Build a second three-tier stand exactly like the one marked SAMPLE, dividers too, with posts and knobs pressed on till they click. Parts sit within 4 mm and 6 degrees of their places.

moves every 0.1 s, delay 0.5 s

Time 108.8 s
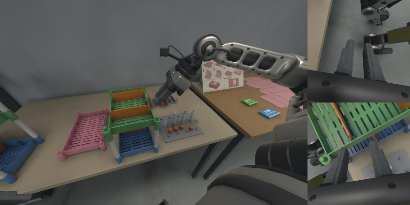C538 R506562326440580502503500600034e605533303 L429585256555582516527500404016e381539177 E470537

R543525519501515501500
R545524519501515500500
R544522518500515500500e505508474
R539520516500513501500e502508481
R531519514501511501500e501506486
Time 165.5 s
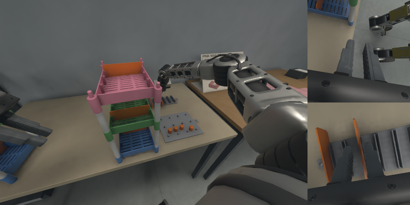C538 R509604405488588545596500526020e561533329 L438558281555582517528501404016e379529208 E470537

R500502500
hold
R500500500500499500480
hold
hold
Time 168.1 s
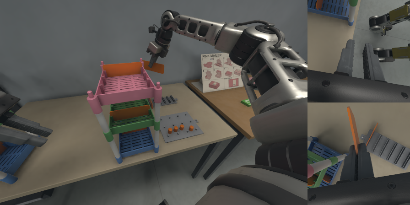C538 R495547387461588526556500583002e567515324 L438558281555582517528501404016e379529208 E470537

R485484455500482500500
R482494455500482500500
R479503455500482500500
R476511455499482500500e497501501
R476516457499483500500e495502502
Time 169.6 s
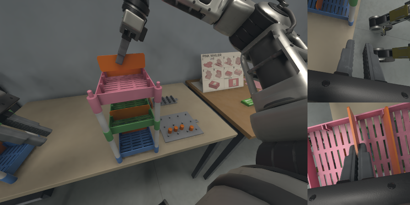C538 R472529331455588487472500596002e562507322 L438557281555582517528501404016e379529208 E470537

R500506500
R500507500
R500508500
R500508500
hold
hold
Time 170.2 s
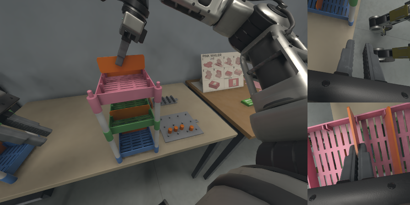C538 R472530331455588486472500596002e562507322 L438557281555582517528501404016e379529208 E470537

R500500500
hold
R500501500
R500506500
R500511500
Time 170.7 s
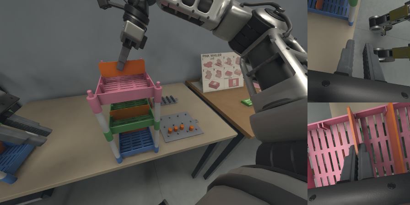C538 R472534331455588486472500596002e563509323 L438557281555582517528501404016e379529208 E470537

R500512500
R500511500500500500512
hold
R501502500
hold
R500498500
R499489500
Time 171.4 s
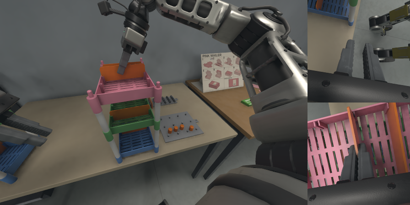C538 R472537331455588486472501596002e563511323 L438557281555582517528501404016e379529208 E470537

R500478500
R505469504500503500500
R510467510500507500500
R517477523500511500500e508490494
R522490537500515500506
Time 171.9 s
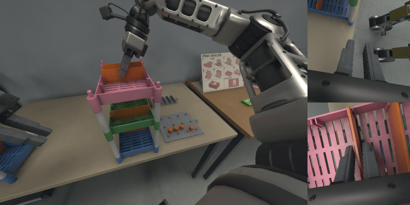C538 R472539331455588486472501596014e564511323 L438557281555582517528501404016e379529208 E470537

R524500546500517500500
R524506548500516500500
R522509548501515500500
R522510548501515500500
R522511548500515500500
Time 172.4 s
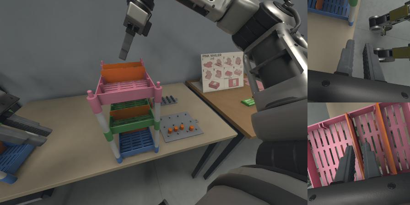C538 R476525336454588491481501598014e564506321 L438558281555582517528501404016e379529208 E470537

R521512548500515500500
R519515547501516499500
R517519545501517499500
R515523541501518500500e495505503
R512526537501518500500
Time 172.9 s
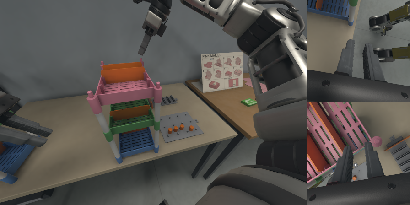C538 R488528362453588505511500599020e568509321 L438558281555582517528501404016e379529208 E470537

R508529531500518500500
R504534526500518500500
R501537520501517500500
R499539515501517500500
R496542510500518500500
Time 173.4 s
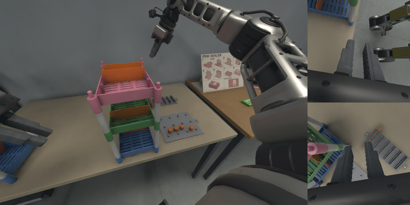C538 R499537387457588519541500591020e565512323 L438558281555582517528501404016e379529208 E470537

R493545506500518500500
R490548502501518500500
R489549500501518500500
R489549499500517500500e486510504
R490549499500517500500e482510504
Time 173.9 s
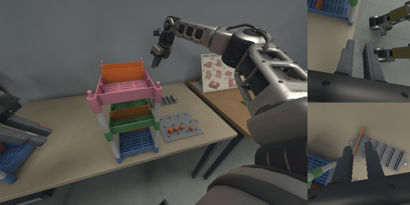C538 R500556400466588532568500573020e563518326 L438558281555582517528501404016e379529208 E470537

R491545499500515500500
R492538499500513501500
R495528499500509501500
R498519499500505500500
R499509500
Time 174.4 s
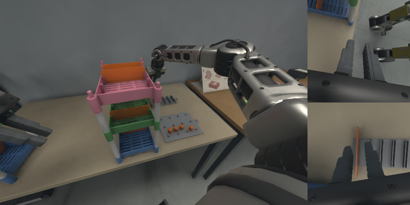C538 R495582401479588542589500546020e558525328 L438558281555582517528501404016e379529208 E470537

hold
R500500500
hold
R500501500
R500508499
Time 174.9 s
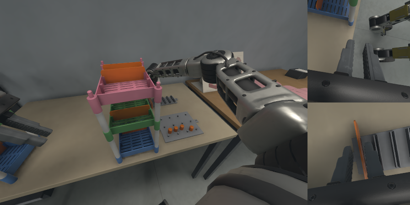C538 R492601401487588545596500527020e550531329 L438558281555582517528501404016e379529208 E470537

R501516499
R501522499
R500524499
R500521498
R501515499
R501508500
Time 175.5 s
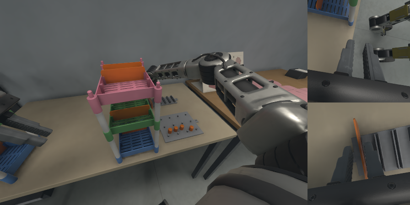C538 R492604400487588545596500527020e550533330 L438558281555582517528501404016e379529208 E470537

hold
hold
R499499500500500500480
hold
hold
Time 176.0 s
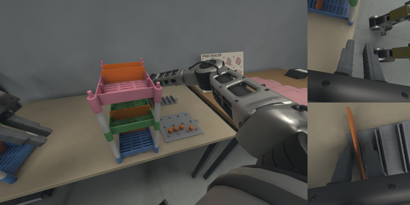C538 R492614400487588545596500527020e548538330 L438558281555582517528501404016e379529208 E470537

hold
R500498500
R501490500
R502480500500499500500
R507468501500494500500
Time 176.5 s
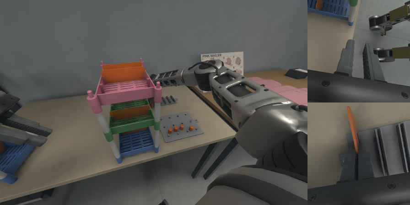C538 R492615400487588545596500527002e548538330 L438558281555582517528501404016e379529208 E470537

R512459502500488500500
R516454503500484500500
R517453503500483500500
R517452503500482500500
R517453501500482500500e518486495
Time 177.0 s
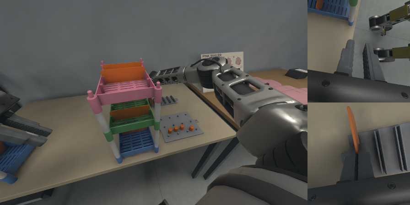C538 R493609400487588545596500528002e549536330 L438558281555582517528501404016e379529208 E470537

R517454499500482500500e516486494
R515454495500482500500e514487494
R513455489500482500500
R512455483500482499500
R509456477500482499500
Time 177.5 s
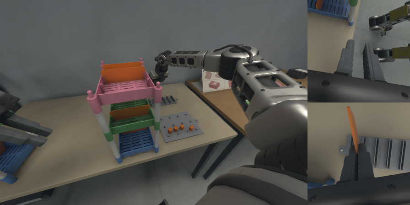C538 R502583402473588539583500556002e564528327 L438558281555582517528501404016e379529208 E470537

R506458471499483500500
R504461466499484500500
R501463462500485500500
R499466459500486500500
R497469456499486499500
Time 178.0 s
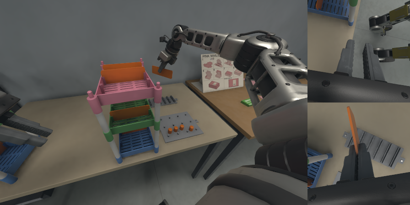C538 R509558396462588528559499581002e572521324 L438558281555582517528501404016e379529208 E470537

R495472454499486499500
R492474454499487500500e508491492
R489476453499487500500e505490493
R485479452499486500500
R479484453500486500500
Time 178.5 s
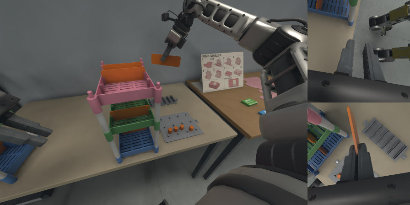C538 R511537376455588516534499594002e581516319 L438558281555582517528501404016e379529208 E470537

R475489454500486500500
R470495456499486500500
R466501459499487500500e484490504
R463506462500488500500e481490505
R462509464500489500500e479492506
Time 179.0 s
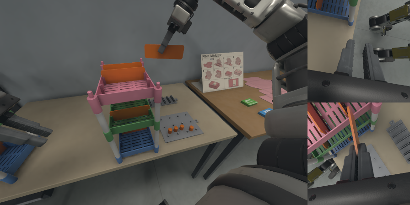C538 R505524350453588504508500600002e584512315 L438558281555582517528501404016e379529208 E470537

R466511469499490500500e479494506
R472511474499491501500
R480511482500494501500
R488510489500496500500
R495506496
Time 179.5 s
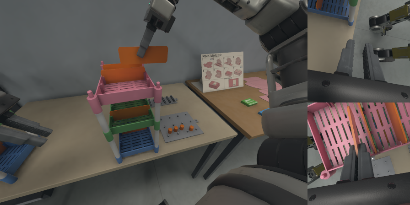C538 R488524327454589493483499599002e577507317 L438558281555582517528501404016e379529208 E470537

hold
hold
hold
R500502500
R500504499
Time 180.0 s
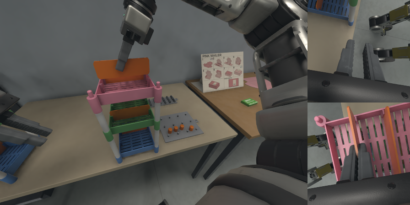C538 R476529316455588486471500596002e569505319 L438557281555582517528501404016e379529208 E470537

R500506499
R500507500
R500508501
R500508500
hold
hold
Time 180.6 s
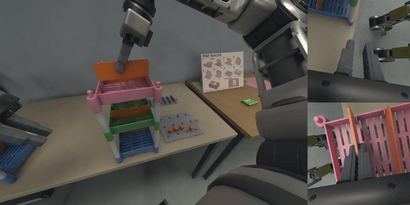C538 R476530316455588486471500596002e569506319 L438557281555582517528501404016e379529208 E470537

R500500500
hold
R500501500
R500506500
R501511500
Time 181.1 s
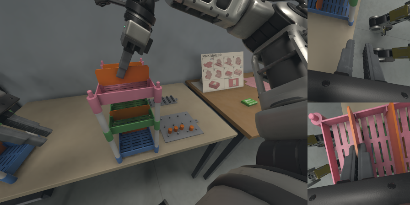C538 R476534316455588486471500596002e569507320 L438557281555582517528501404016e379529208 E470537

R501512500
R500510500500500500512
R499506500
R500503500
hold
R500498500
R500488500
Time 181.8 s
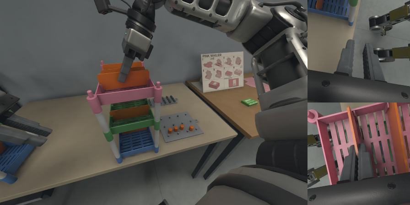C538 R476538316455588486471500596002e570509320 L438557281555582517528501404016e379529208 E470537

R500477500
R503471501e499487495
R510471503500501501500
R526482509500501502500
R541496514499502503500
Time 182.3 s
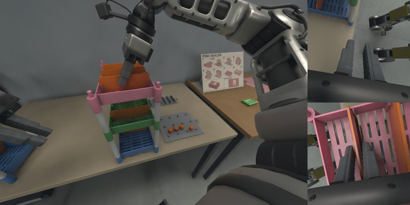C538 R476539316455588486471500596014e570509321 L438557281555582517528501404016e379529208 E470537

R548507514499502504500
R548514511499501504522
R546520507499501503500
R545524503499502502500
R544527501499502502500
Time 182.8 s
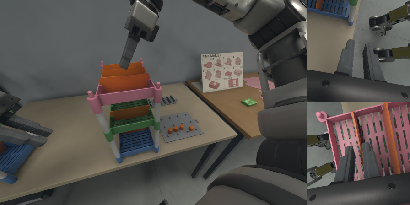C538 R482527318454588487472500596014e573506318 L438558281555582517528501404016e379529208 E470537

R543530500499501503500
R540533501499501503500
R536535503499501502500
R532539506500501502500
R529542509500501502500e516521470
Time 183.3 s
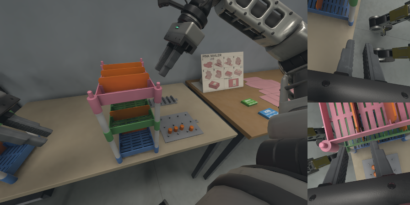C538 R507535323447584487476500597036e596522310 L438558281555582517528501404016e379529208 E470537

R526543511499501502500e511518476
R522544513e508514481
R519546515500501501500
R516547516500502502500
R514547517
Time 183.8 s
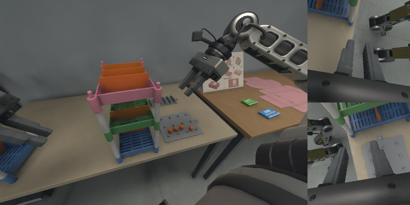C538 R528554325442581487478500598036e613538292 L438558281555582517528501404016e379529208 E470537

R513547516500501501500
R511543514500501501500
R509537512500501501500
R505527508500501501500
R501518505
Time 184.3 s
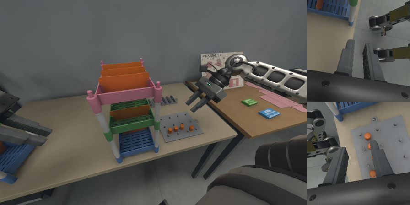C538 R540578332439578488480500598036e617544283 L438557281555582517528501404016e379529208 E470537

R500509502
hold
R500500500
hold
R499502500
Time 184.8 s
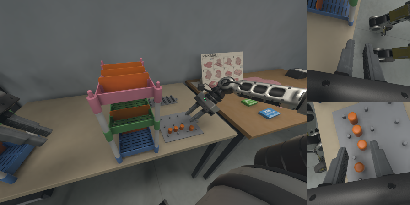C538 R545600339437577488481500598036e616542286 L438557281555582517528501404016e379529208 E470537

R495510499
R491519498
R488526497
R486528497
R488524498
R492518499
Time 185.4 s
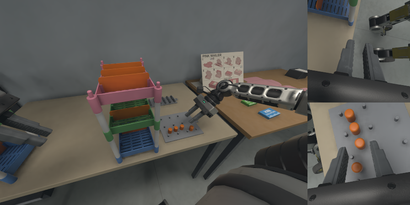C538 R545602340437577488482500598036e616542287 L438557281555582517528501404016e379529208 E470537

R496510499
hold
hold
R500499500500500500464
hold
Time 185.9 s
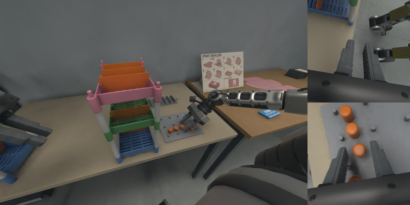C538 R538615338437577488481500598036e612540294 L438557281555582517528501404016e379529208 E470537

hold
hold
R500499500
R499491501
R497480502500501500500
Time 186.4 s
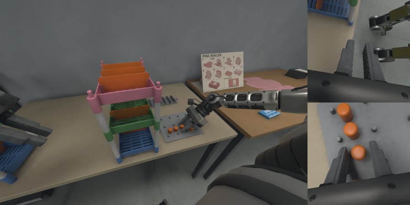C538 R537617338437577488482500598021e611540295 L438557281555582517528501404016e379529208 E470537

R490469506500505500500
R483461509500509500500
R478457512500511500500
R477456513500511500500
R476456514500512500500
R476456514499512500500
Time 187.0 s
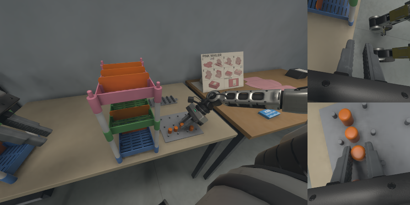C538 R537613339437577489482500598021e612540294 L438557281555582517528501404016e379529208 E470537

R476456514500512501500
R477456514500512501500
R477456514500512500500
R477456514500511500500
R478456513500511500500
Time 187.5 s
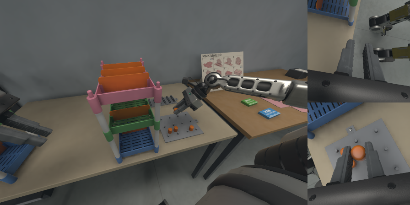C538 R526590345436577502502500600021e612539294 L438557281555582517528501404016e379529208 E470537

R479455513500512500500
R479455513500512500500
R480455513500511501500e478478517
R480455512500511501500e478474514
R481455511500511500500
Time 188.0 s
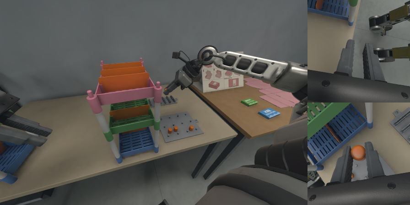C538 R513566353438577515524500597021e605534303 L438557281555582517528501404016e379529208 E470537

R482460511500510500500
R484468510501509500500
R487479508501506500500
R489488506500503500500
R494495504500502500500
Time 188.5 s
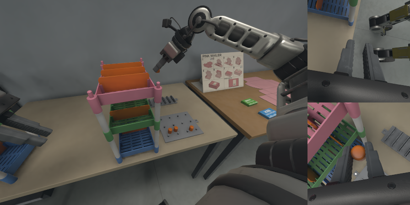C538 R501541359442577528544501590021e594523312 L438558281555582517528501404016e379529208 E470537

hold
R500500500
hold
R498501501
R490502505
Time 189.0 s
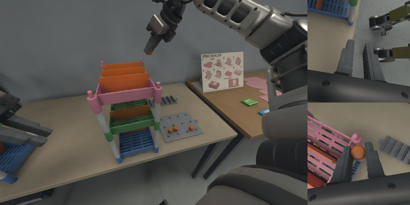C538 R493526364447577536556500583021e582514317 L438558281555582517528501404016e379529208 E470537

R482504508
R481508509
R485511508
R492512504
R497512501
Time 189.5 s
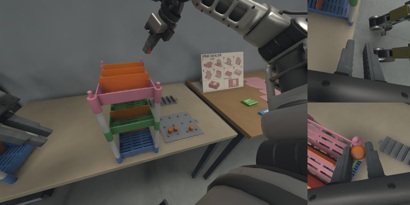C538 R492526365447577537557500582021e581513317 L438558281555582517528501404016e379529208 E470537

R500512500
R501513500
R500516500
R500516500
R500514500
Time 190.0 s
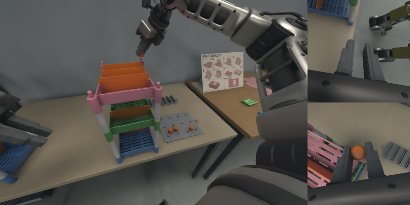C538 R484530368447577536557500582021e575513320 L438558281555582517528501404016e379529208 E470537

hold
R500508500e499497499
R500503500
R500499500
R500496500
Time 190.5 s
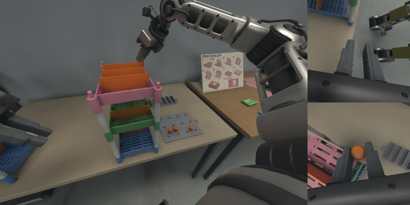C538 R484536369446575538557499582021e577516321 L438558281555582517528501404016e379529208 E470537

R500495500
hold
hold
hold
R500501500
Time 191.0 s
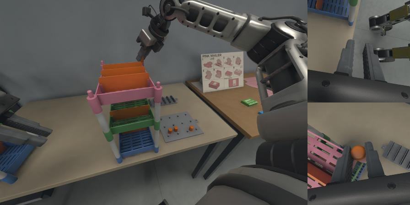C538 R484535368447577537557500582021e577514320 L438558281555582517528501404016e379529208 E470537

R500503500499500500510
R500503500
hold
hold
R501499499
R505491497
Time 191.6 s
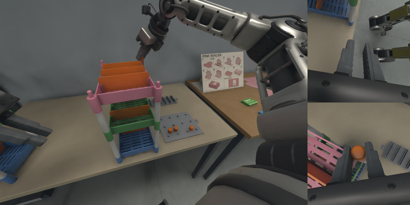C538 R484534368447577537557499582021e576514320 L438557281555582517528501404016e379529208 E470537

R510485494500499500500
R521496490500495500500
R531514487500492500500
R537528487500490500500
R537535487500488500505
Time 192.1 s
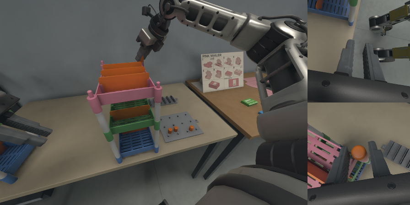C538 R485535368447577536557500582031e576514320 L438558281555582517528501404016e379529208 E470537

R536537487500488500500
R536538487499489500500
R535538486499489500500
R535538485499488500500
R535538484500488500500
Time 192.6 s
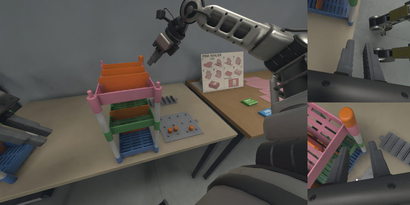C538 R499540362443577530546499589031e589520315 L438558281555582517528501404016e379529208 E470537

R535538484500488500500
R535538484500488499500
R535538485500488499500
R536537485500488500500e511511476
R537536485499488500500e510512477
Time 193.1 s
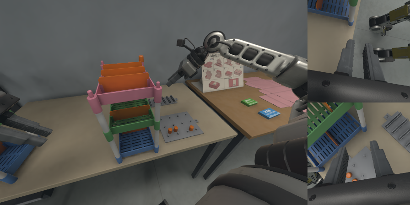C538 R519560355438576516525500597036e606534302 L438558281555582517528501404016e379529208 E470537

R537536485500488500500e507508482
R537536485500488499500
R533534486500489499500
R527529489500491500500
R518523492500494500500
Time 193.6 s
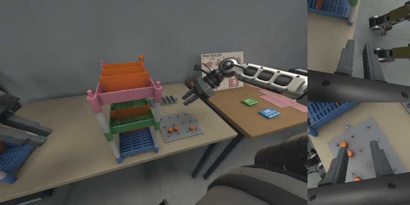C538 R539581346435576502503500600036e615540287 L438557281555582517528501404016e379529208 E470537

R509517495500496499500
R503509498
hold
hold
hold
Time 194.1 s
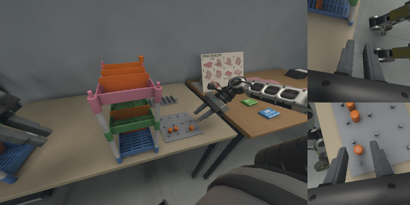C538 R556599339436576490484500599036e618543280 L438558281555582517528501404016e379529208 E470537

R495510499
R490521498
R487527497
R487527497
R489524497
R492518498
